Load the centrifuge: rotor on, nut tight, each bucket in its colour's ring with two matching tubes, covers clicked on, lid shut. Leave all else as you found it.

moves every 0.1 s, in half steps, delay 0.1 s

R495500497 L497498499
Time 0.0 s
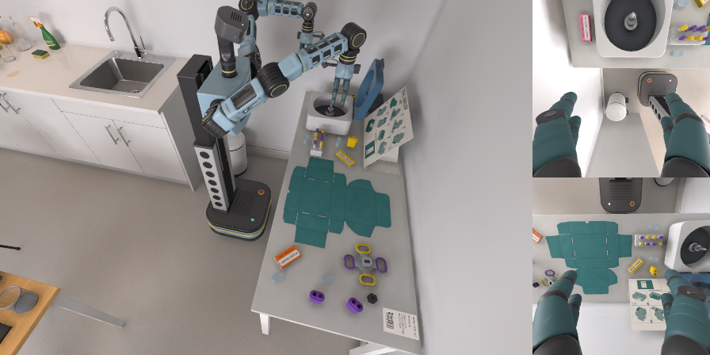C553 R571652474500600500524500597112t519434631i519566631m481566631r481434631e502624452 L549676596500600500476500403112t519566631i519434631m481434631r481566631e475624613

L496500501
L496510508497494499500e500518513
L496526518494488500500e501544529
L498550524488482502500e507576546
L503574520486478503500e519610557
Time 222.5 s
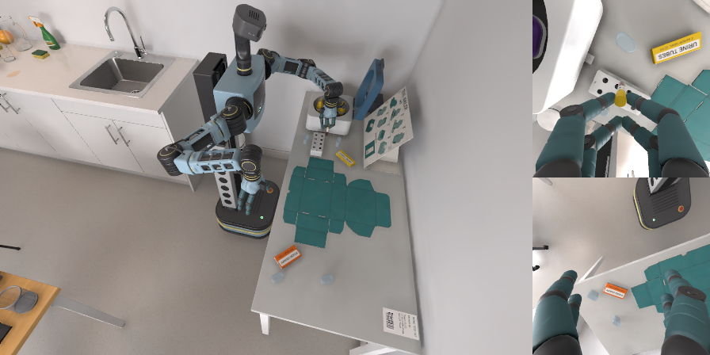C553 R485702382500600500556500583112t519434631i519566631m481566631r481434631e414669401 L578730518500600500528500404010t519512630i519486631m481496631r481507630e551690588

L556440591500452500500e489456550
L558442590500454500500e490452546
L558442590500454500500e492450539
L558444590503452501500e490460533
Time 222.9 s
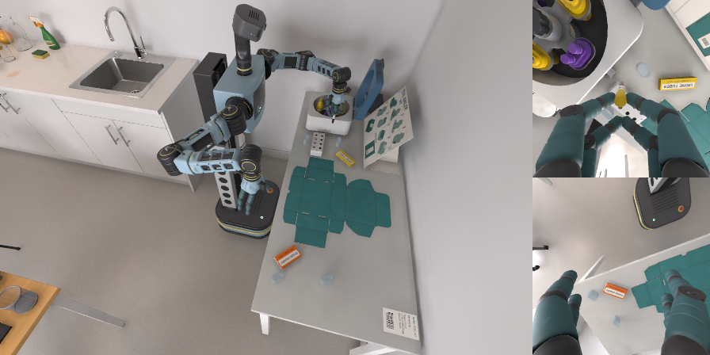C553 R485702382500600500556500583112t519434631i519566631m481566631r481434631e414669401 L588720533500600499553500415010t519512630i519486631m481496631r481507630e549683596

L559450592502452499500
L559460594502452499500
L560474596500452500500
L561488598500456500500
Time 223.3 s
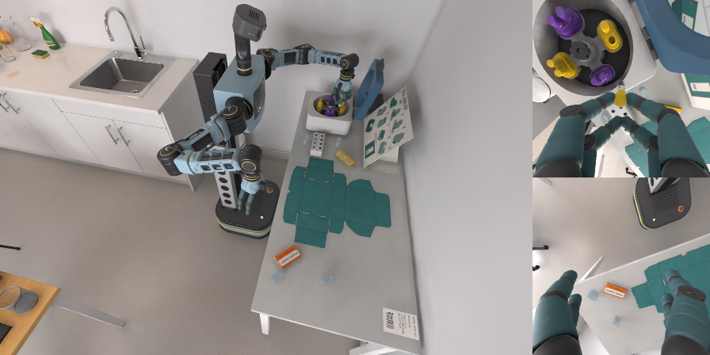C553 R485702382500600500556500583112t519434631i519566631m481566631r481434631e414669401 L598712548500600500574500433010t519512630i519486631m481496631r481507630e548677602

L556504591502466499500
L550518578502478499500
L532532550
L515542526
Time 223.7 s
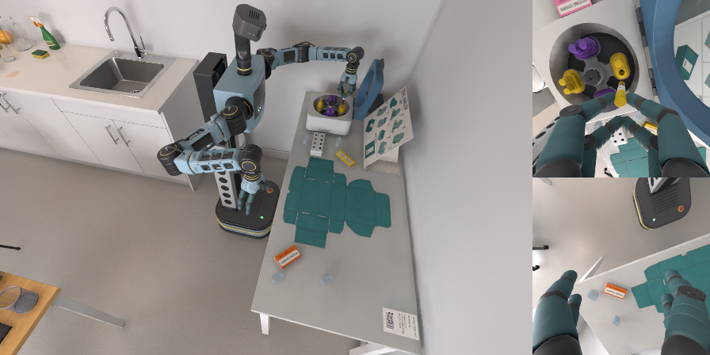C553 R485702382500600500556500583112t519434631i519566631m481566631r481434631e414669401 L608713563499600499586501448010t519512630i519486631m481496631r481507630e546675604

L503534509
hold
hold
hold
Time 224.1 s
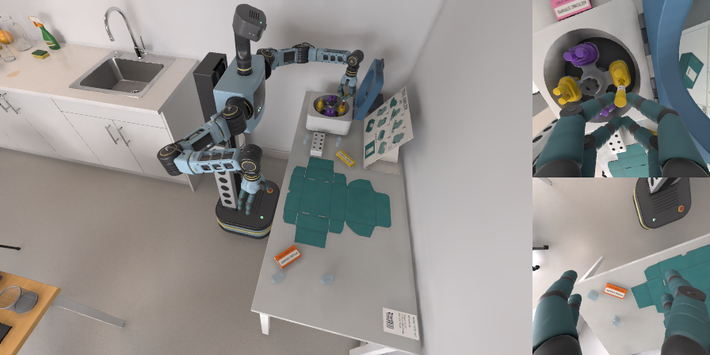C553 R485702382500600500556500583112t519434631i519566631m481566631r481434631e414669401 L609718565499600500586501449010t519512630i519486631m481496631r481507630e545676605

hold
hold
hold
L497498499
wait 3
L500510500501500502500
L500522500501500504500
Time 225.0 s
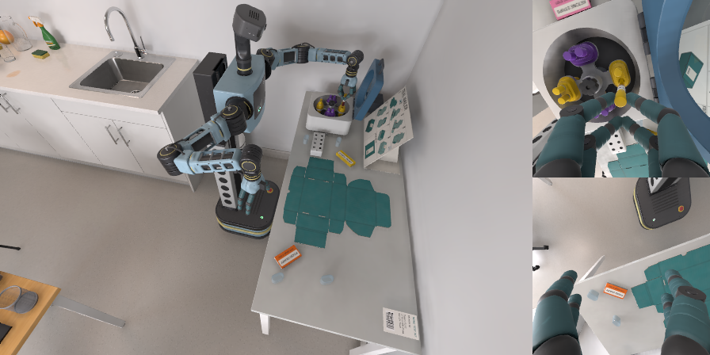C553 R485702382500600500556500583112t519434631i519566631m481566631r481434631e414669401 L609718564499600500586501449010t519512630i519486631m481496631r481507630e545677605

L500528500
L499530503
L499540503
L498550501
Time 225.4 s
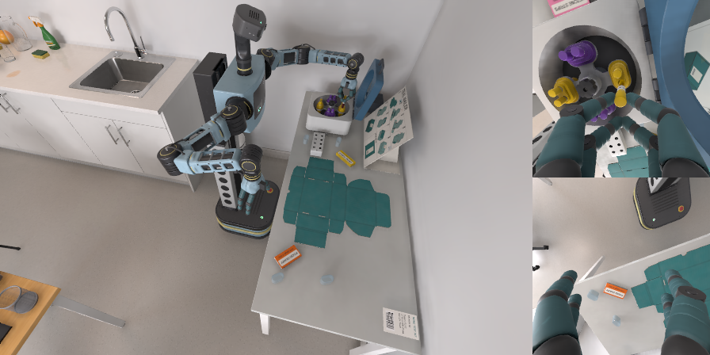C553 R485702382500600500556500583112t519434631i519566631m481566631r481434631e414669401 L609722564498600501586502449010t519512630i519486631m481496631r481507630e546678604

L498558501
L498560501
L498552501
L498540501
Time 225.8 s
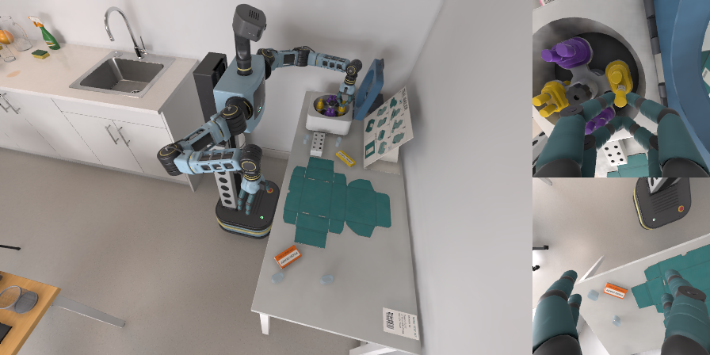C553 R485702382500600500556500583112t519434631i519566631m481566631r481434631e414669401 L609731564497600501586503449010t519512630i519486631m481496631r481507630e545680604

Lt500491497i500518492
L498510501
hold
hold
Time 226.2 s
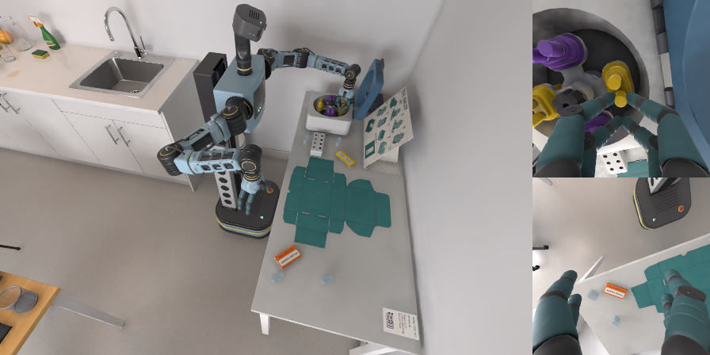C553 R485702382500600500556500583112t519434631i519566631m481566631r481434631e414669401 L609736564498600501586502449010t519513631i519486631m481496631r481507630e545682603

hold
Lt500495498i500509496m500508496r500493496
Lt500499500i500499500m500501500r500501500
Lt500502500i500498500m500498500r500502500
Lt500504500i500496500m500496500r500504500
Lt500509500i500492500m500486500r500510500
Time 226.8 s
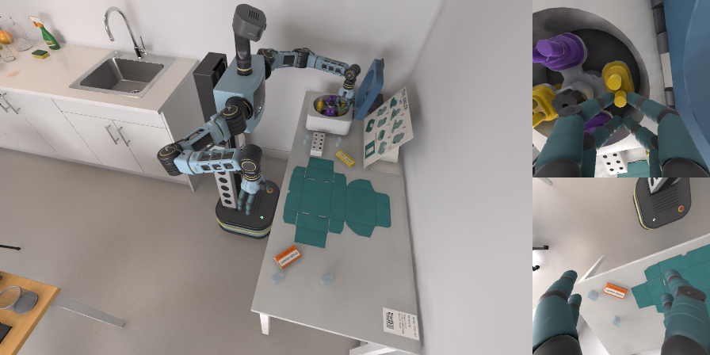C553 R485702382500600500556500583112t519434631i519566631m481566631r481434631e414669401 L609736564498600501586502449014t519514631i519484631m481494631r481509631e545682603

Lt500509500i500492500m500486500r500510500
Lt500504500i500497500
Li500501500m500494500r500505500
L498488501t500498500i500502500
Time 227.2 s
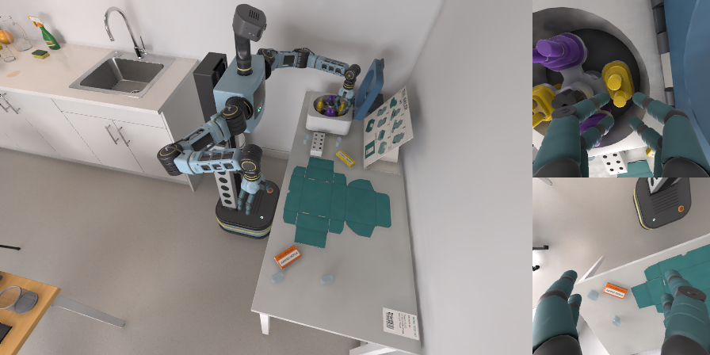C553 R485702382500600500556500583112t519434631i519566631m481566631r481434631e414669401 L609737564498600501586502449028t519522631i519478631m481481631r481519631e545682603

L498468501
L490452495
L474446486
L449456467
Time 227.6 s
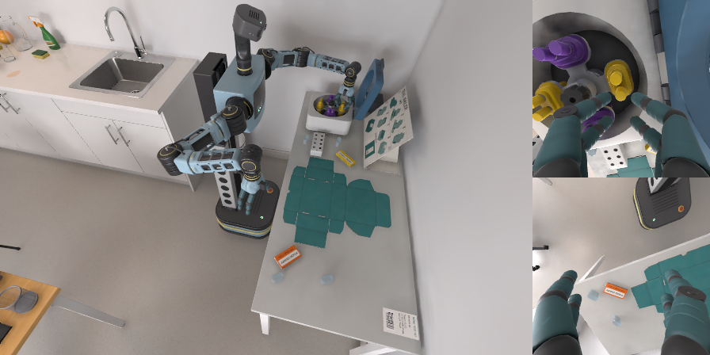C553 R485702382500600500556500583112t519434631i519566631m481566631r481434631e414669401 L608732564498600501586502449025t519520631i519479631m481480631r481521631e545681604

L423474448500496500500
L401492432500494500500
L390502425500492500500
L387512422500492500500
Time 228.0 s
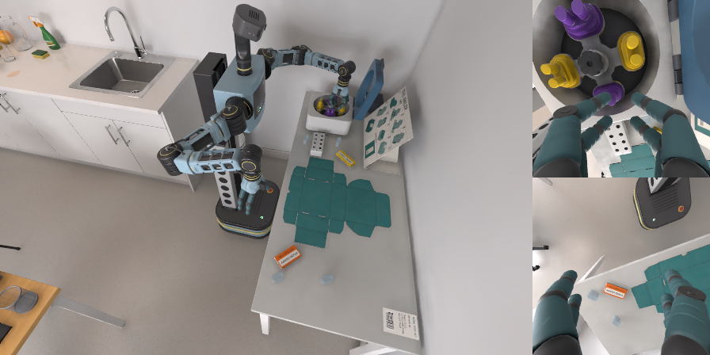C553 R485702382500600500556500583112t519434631i519566631m481566631r481434631e414669401 L596727555499600501587502451025t519520631i519479631m481480631r481521631e542680607

L387522422498492501500
L388530424498492501500
L388536424498492501500
L391546427498492501500
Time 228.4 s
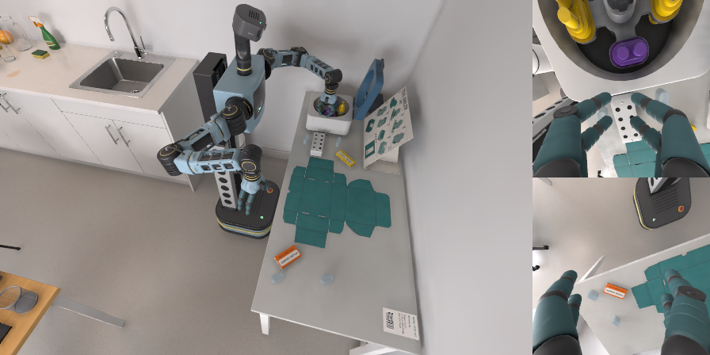C553 R485702382500600500556500583112t519434631i519566631m481566631r481434631e414669401 L578731542500600501589501455025t519520631i519479631m481480631r481521631e541682608

L396560430498492501500
L409574438498492501500
L423588448497492499500
L440586461497494499500
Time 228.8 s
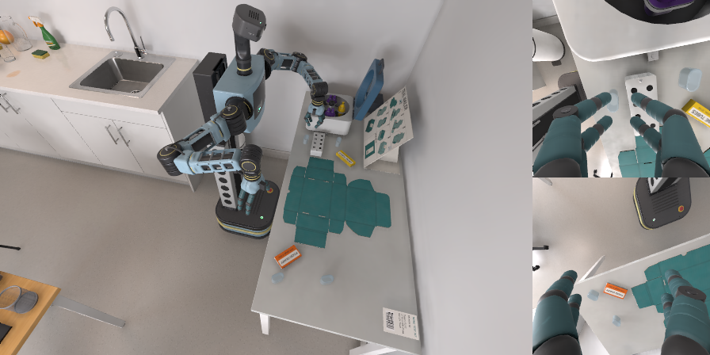C553 R485702382500600500556500583112t519434631i519566631m481566631r481434631e414669400 L562741531500600501591500459025t519520631i519479631m481480631r481521631e541689604

L458574474
L472550486498496501500
L485528492
hold
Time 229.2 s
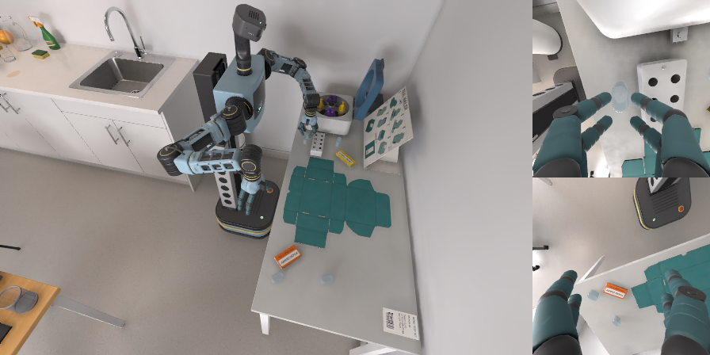C553 R485702382500600500556500583112t519434631i519566631m481566631r481434631e414669400 L555753526500600500592500461025t519520631i519479631m481480631r481521631e540695601

L498502501
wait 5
L499500503
hold
hold
L501518504t500508500i500493500m500492500r500507500
